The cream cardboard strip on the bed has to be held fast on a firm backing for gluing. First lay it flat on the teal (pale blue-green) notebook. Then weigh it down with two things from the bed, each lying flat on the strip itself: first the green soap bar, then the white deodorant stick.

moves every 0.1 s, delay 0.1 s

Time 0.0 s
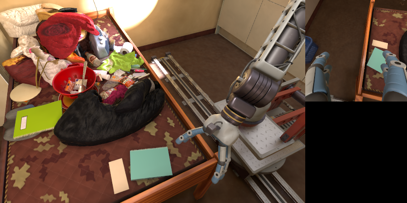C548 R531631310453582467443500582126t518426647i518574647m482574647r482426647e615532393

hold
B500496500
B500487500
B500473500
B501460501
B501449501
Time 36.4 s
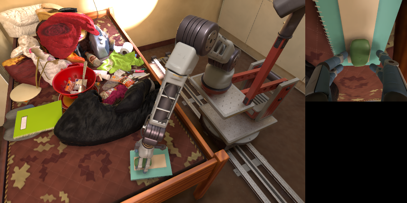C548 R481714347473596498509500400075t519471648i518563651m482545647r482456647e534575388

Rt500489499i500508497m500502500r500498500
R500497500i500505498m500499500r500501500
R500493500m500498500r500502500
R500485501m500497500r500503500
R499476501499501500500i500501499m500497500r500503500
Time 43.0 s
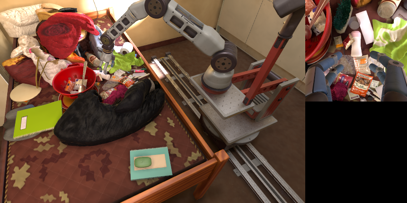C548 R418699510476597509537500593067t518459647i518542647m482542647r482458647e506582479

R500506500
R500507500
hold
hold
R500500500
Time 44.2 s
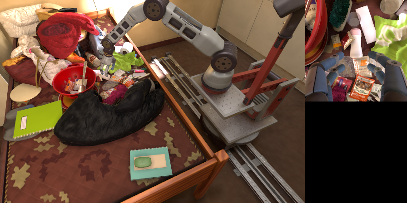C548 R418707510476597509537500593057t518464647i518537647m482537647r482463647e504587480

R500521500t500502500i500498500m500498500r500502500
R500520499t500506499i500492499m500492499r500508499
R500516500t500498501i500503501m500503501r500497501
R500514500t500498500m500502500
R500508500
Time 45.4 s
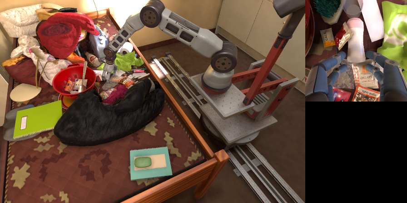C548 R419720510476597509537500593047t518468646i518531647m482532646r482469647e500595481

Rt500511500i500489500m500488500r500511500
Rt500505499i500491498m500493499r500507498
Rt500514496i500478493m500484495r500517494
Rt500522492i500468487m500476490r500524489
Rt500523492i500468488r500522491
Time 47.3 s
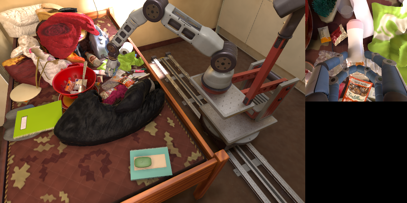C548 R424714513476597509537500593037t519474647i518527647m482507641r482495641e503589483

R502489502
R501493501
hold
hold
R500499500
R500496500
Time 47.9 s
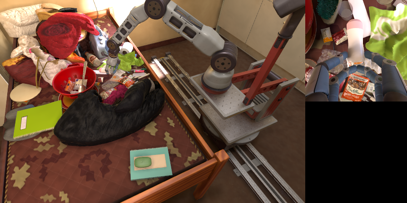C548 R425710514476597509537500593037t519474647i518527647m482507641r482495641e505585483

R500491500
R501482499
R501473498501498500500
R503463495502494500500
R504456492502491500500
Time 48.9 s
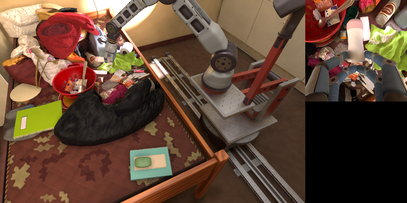C548 R428678507473596509515495599037t518474647i518527647m482507641r482495641e520564475

R521471460503483499500
R523480455502484498500
R524486453501484498500
R525493452501485498500
R526496452501485498500
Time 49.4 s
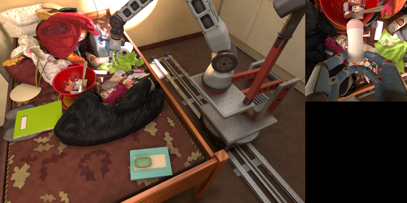C548 R439664486473596505486491599037t518474647i518527647m482507641r482495641e533551464

R526498451500486498500
R525499451500486498500
R525500451500486498500
R525500451500486498500
R525500452500486499500
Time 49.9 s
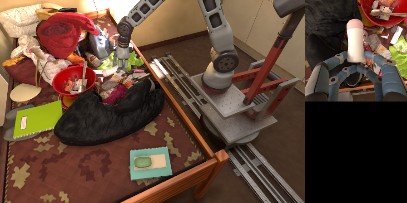C548 R452663460475597500461490591037t518474647i518527647m482507641r482495641e543544454

R525500452500486499500
R525500451500487499500
R526500451500486499500
R526500451500486499500
R526500451499486499500
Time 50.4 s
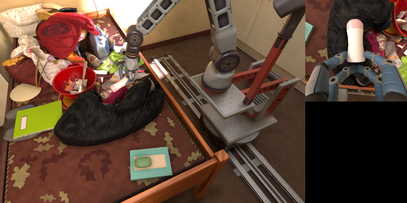C548 R466663434478597495439490579037t518474647i518527647m482507641r482495641e551540446

R525500451499486499500
R525499452499486500500
R525500451499486500500
R525500451499486500500
R525501451499486500500
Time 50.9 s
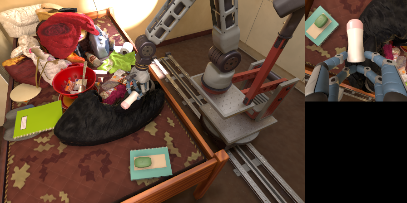C548 R479663409480597489421491561037t518474647i518527647m482507641r482495641e558538438

R525502452499486500500
R525506452499485500500
R525510453499484499500
R524516454499483499500
R522522457498483499500
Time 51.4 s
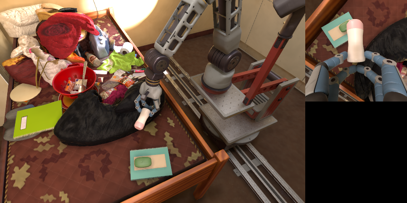C548 R492666383484597484408491538037t518474647i518527647m482507641r482495641e560539430

R518532463498483498500
R514540470498483497500
R510548478498484497500
R507551484497486497500
R504551489497487497500
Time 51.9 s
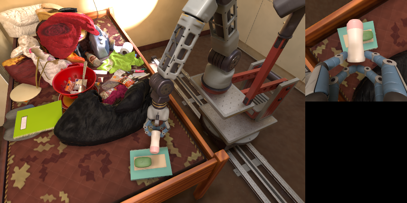C548 R501683365493597478400495508037t518474647i518527647m482507641r482495641e550547415

R503547492497489497500
R502539495498492498500
R501531497499495499500
R500521498
R500513500
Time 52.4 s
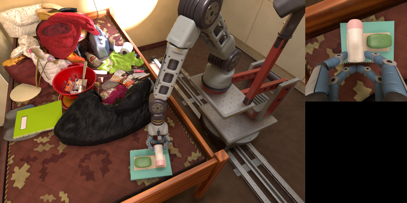C548 R503706360502597475400500491037t518474647i518527647m482507641r482495641e536561404

R500505500
hold
hold
hold
R501501500
R501503500
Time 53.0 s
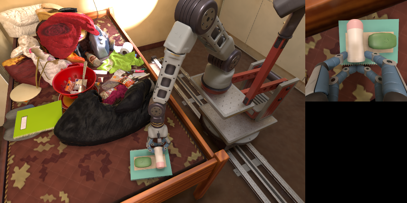C548 R503710360502597474400500491037t518474647i518527647m482507641r482495641e534563402

R500504500
R500504500
R500505500
R500505500
R500505500
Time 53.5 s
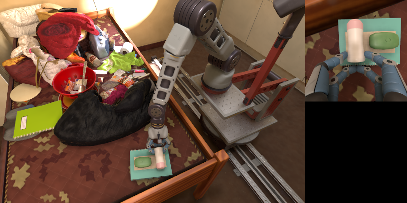C548 R504712360502597474400500491037t518474647i518527647m482507641r482495641e533565401

R500505501
R500505500
R500505500
R500505500
R500506500
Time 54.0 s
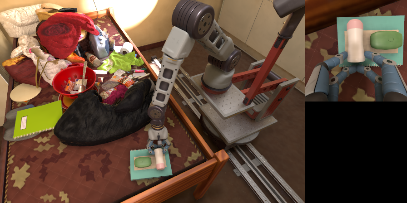C548 R504715360502597474400500491037t518474647i518527647m482507641r482495641e531567400

R500506500
R500500500
hold
hold
hold
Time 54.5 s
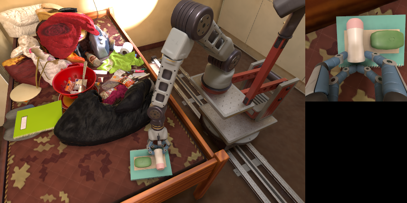C548 R503715360502597474400500491037t519474647i518527647m482507641r482495641e531567400

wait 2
Rt500518494i500473490m500493497r500506497
Rt500508498i500488497m500497499r500503499
Rt500499500i500500501m500501500r500499500
Ri500501500
Rt500499500r500499500
Ri500500499m500501500r500499500
Rt500498500i500501500m500502500r500498500
Rt500494500i500505500m500509502r500491502
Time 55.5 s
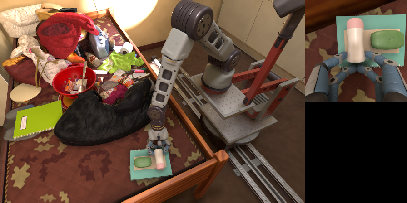C548 R503716360502597474400500491042t519472647i518530647m482509641r482493641e531567400

Rt500489499i500509499m500519503r500480504
Rt500492500m500521504r500476505
Rt500497500i500504499m500517503r500481503
Rt500501500i500499500m500510502r500488502
Rt500503500m500506501
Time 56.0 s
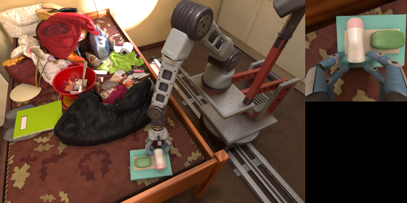C548 R503716360502597474400500491060t519462647i518538646m482529645r482471646e531567400

R500496500
R500492500
R500484500i500499500r500499500
R500476501
R498465503500501501500
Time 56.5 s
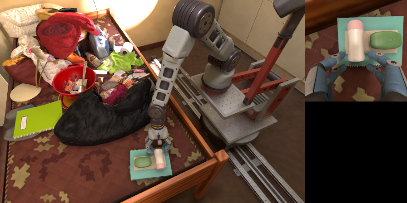C548 R504712360502597474400500491055t519465647i518535647m482535646r482466647e532565401

R496458506
R493452510501502502500
R490450513502503503500
R488449516502504504500
R486450519501504504500
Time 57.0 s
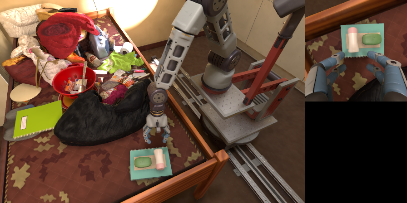C548 R501690364498597475400497494054t519465647i518535647m482535646r482465647e544551413

R483455524501504503500
R478461529500504503500
R473469535500504503500
R471476540499504503500
R469485543498504503500
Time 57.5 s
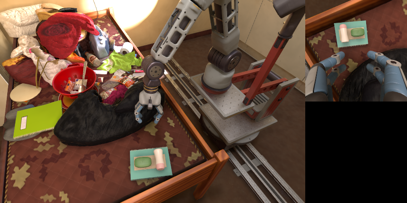C548 R490668378490597476400490501054t519465647i518535647m482535646r482465647e555541428

R467490544498503503500
R466496544498503502500
R467499545497503502500
R467500545497503502500
R467499545497503502500
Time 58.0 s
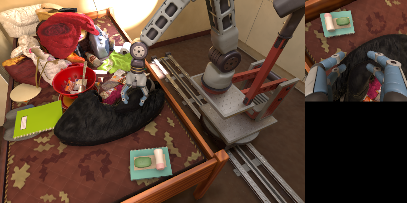C548 R473663401485595473401487508054t519465647i518535647m482535646r482465647e551541438

R466500545496503501500
R466499545496502500500
R466498545495502499500
R466498545495502499500
R466499545494502498500
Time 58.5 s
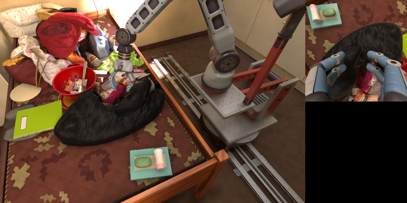C548 R456662425483592466402487513054t519465647i518535647m482535646r482465647e541545448

R466498545494502497500
R466497546494502497500
R466497545494502497500
R468497543493501497500
R469497541494501497500
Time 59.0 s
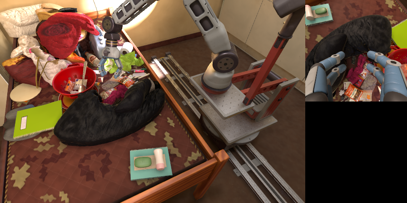C548 R438661448487589456402494518054t519465647i518535647m482535646r482465647e527555462

R474498535495501498500
R479499528496501498500
R485499519497501499500
R490499512
R496499506499500500500
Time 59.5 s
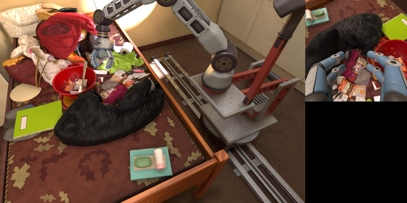C548 R426660465490585449402500519054t519465647i518535647m482535646r482465647e516567472

hold
R500500500
hold
hold
B500495500
B500484500
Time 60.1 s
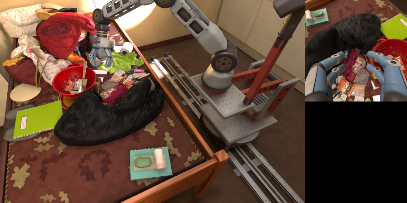C548 R425660467490585448402500519054t519465647i518535647m482535646r482465647e515569474

B500470499
B500457499
B501447499
B501440500
B501435499
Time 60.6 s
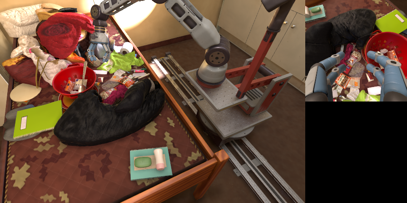C548 R418660482490585448402500520054t519465647i518535647m482535646r482465647e508569489

B501434499
B500436499
B500442499
B501450499
B501461500
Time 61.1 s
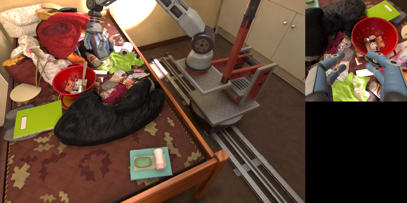C548 R405660514490585448402500520054t519465647i518535647m482535646r482465647e495569520

B500473500
B500487500
hold
hold
hold
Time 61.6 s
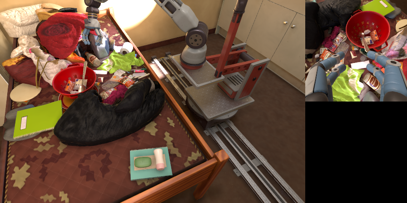C548 R400660525490585448402500520054t519465647i518535647m482535646r482465647e490569531

hold
hold
R499504500499500500500
R498508500
R497516501497501501500
R496523501495502501500
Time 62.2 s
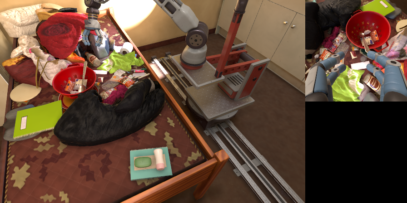C548 R400661525490584447402500520054t519465647i518535647m482535646r482465647e489570532

R494534501494503502500
R492540501493503502500
R491546501492503502500
R489548501492502502500
R490545499493502502500
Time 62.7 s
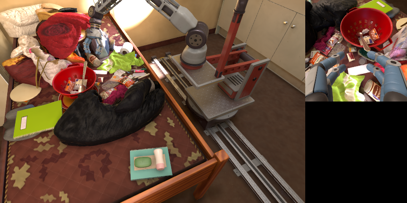C548 R396679525485578439403500524054t519465647i518535647m482535646r482465647e482580537

R490541497495502501500
R490536496
R489534495499500501500
R490529495
R491525495
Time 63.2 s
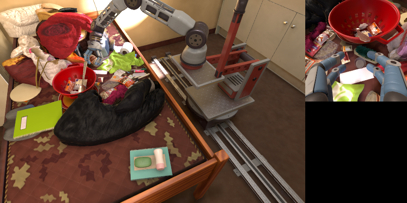C548 R391699523482572433403500526054t519465647i518535647m482535646r482465647e474597540

R494517496500501500500
R497511498
R498504499
hold
R500500500
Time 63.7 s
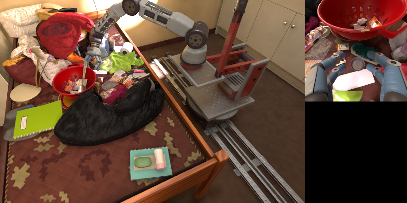C548 R388708522482572433404500526054t519465647i518535647m482535646r482465647e471605539

hold
hold
R499502499
R497505497
R496510495
R495513494
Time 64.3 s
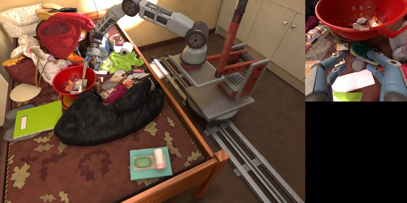C548 R387709521482572433404500526054t519465647i518535647m482535646r482465647e471606539

R496515495
R497515497
R499511498
R500508499
R500504500
